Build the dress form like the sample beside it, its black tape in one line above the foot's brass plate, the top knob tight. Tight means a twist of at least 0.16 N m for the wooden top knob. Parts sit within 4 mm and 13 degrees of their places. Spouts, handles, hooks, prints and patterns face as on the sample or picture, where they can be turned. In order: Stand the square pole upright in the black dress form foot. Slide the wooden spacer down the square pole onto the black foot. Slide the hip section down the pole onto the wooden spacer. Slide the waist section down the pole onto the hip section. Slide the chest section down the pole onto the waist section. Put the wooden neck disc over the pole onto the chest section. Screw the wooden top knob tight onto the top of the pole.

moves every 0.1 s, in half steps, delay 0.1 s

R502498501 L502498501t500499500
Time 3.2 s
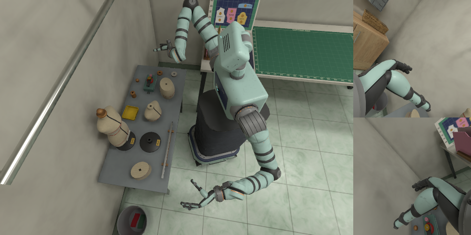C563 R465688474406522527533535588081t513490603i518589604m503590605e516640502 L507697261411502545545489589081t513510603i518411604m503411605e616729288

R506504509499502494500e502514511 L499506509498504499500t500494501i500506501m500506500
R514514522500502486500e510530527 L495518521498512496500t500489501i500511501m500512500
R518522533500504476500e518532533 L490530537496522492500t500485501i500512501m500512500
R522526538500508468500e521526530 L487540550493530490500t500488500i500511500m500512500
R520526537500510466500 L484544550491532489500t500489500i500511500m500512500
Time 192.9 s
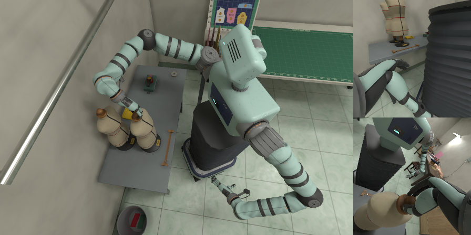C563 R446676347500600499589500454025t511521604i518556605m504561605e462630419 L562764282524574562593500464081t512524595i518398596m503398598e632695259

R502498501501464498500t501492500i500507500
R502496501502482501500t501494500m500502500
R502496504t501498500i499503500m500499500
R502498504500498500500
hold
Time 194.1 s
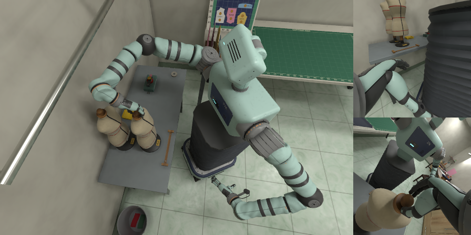C563 R447676347500600500597500477037t512514604i518564605m504564605e462629410 L562764281524574562593500464081t512524595i518398596m503398598e632695259

hold
hold
hold
R499498504t500506500i500496500m500495500
R498498506t500511500i500490500m500489500
R498498506t500504500i500498500m500499500
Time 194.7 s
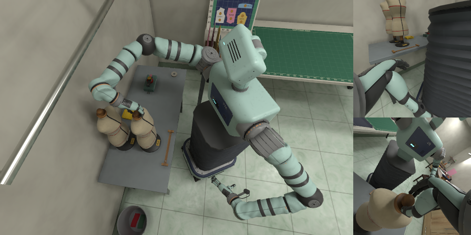C563 R446676348500600500597500477031t513517604i518561605m504562605e462629410 L562764281524574562593500464081t512524595i518398596m503398598e632695259

Rt501513498i500493499m500497499
Rt502523492i500486496m500494497
Rt503527489i499481494m500491497
hold
Rt503526490i499479493m500490497
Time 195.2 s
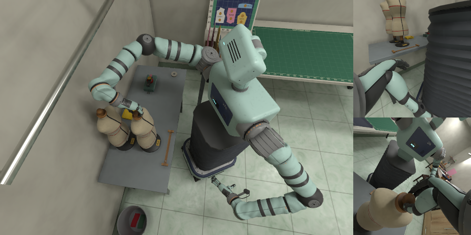C563 R446676348500600500597500477021t512525604i518558605m503558604e462630410 L562764281524574562593500464081t512524595i518398596m503398598e632695259

hold
R502496504500502500500t504526489
R502496501500514500500
R502496501499524502500
R502496504499528502500
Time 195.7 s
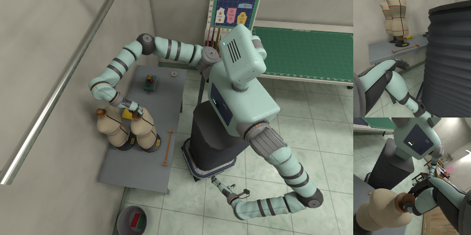C563 R446676348500600500595500470020t512524604i518557605m503557605e462630411 L562764281524574562593500464081t512524595i518398596m503398598e632695259

R503496502500530500500
R503496502500530500500
R503496502500530500500t508526490i498482494m501492497e503496524
R503496500500530500500
R503496500500528500500t511524491i498484495
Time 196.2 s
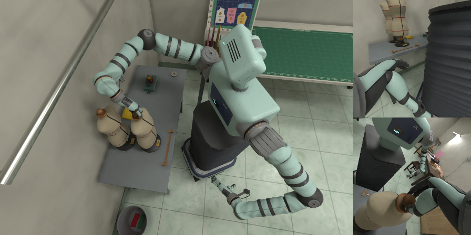C563 R446676348500600500583500445020t507524604i519556605m504557605e462630419 L562764282524574562593500464081t512524595i518398596m503398598e632695259

R502496501497516500500i498485495
R500496503497506500500t513523491i498486495m500492497
Rt513522492
R502496501t514522492i499487495
Rt514523492
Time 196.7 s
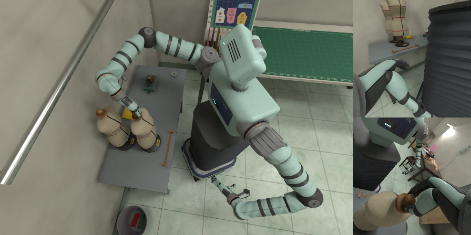C563 R446676348500600500578499437021t507523604i518556605m504557605e463630423 L562764282524574562593500464081t512524595i518398596m503398598e632695259

Rt514524491i499486495
hold
R503496500t514525490i498485495
Rt515526489i497484494
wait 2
R502494501500518500500t514527488i499482494m500492497
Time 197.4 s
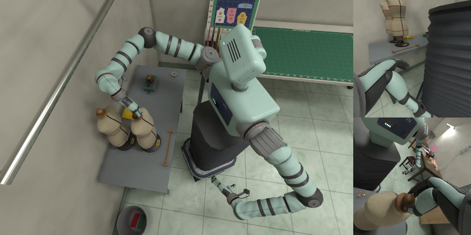C563 R446676347500600500578500437021t509523604i518557605m504557605e462630422 L562764282524574562593500464081t512524595i518398596m503398598e632695259

R502494501500530500500
R502496504500522500500t513529487i499481493
R503496502t511528488m500491497
Rt503525490
hold
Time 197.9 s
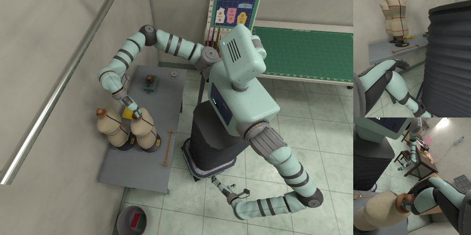C563 R446676348500600500568500427018t519525603i518555605m504557605e463630426 L562764282524574562593500464081t512524595i518398596m503398598e632695259

Rt501519494i499487496m500493498
R502496501500500500500t501507498i499496499m500498499
R500496503500494500500t501500500i500501500m500501500
R500496503500480500500t501499499i500501500m500501500
R502496501500464500500t501499500i500502500m500502500
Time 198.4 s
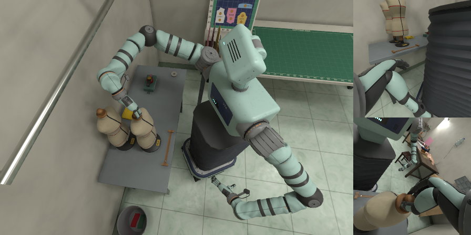C563 R446676348500600500571500430022t519523604i518557605m503558605e463630425 L562764282524574562593500464081t512524595i518398596m503398598e632695259

R502498501500438500500t500498500i500502500m500502500
R503498502500418500500t499493500i500505500m500506500
R503498500500430500500t496493500i500506500
R503496500502454501500t495494500i499504500m500503500
R503496502502476501500t495497500
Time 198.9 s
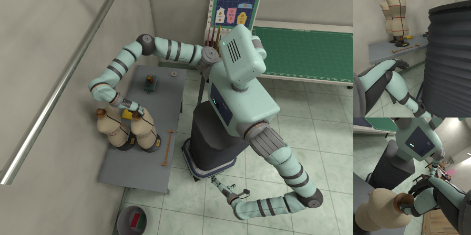C563 R446676347501600500598499481034t518517604i518563605m503564605e462630410 L562764281524574562593500464081t512524595i518398596m503398598e632695259

hold
hold
Rt499500500
R500498503
hold
hold
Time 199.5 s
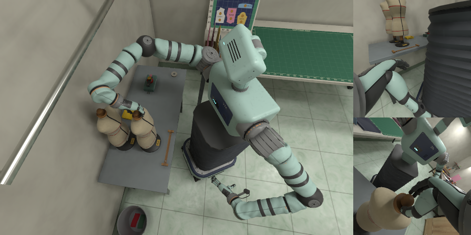C563 R446676347500600500599500487036t514515604i518563605m503564605e462629407 L562764281524574562593500464081t512524595i518398596m503398598e632695259

hold
hold
R502498504
hold
R502498504
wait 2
R501498506t499502500i500498500m500498500
R498498506t499508500i500492500m500492500
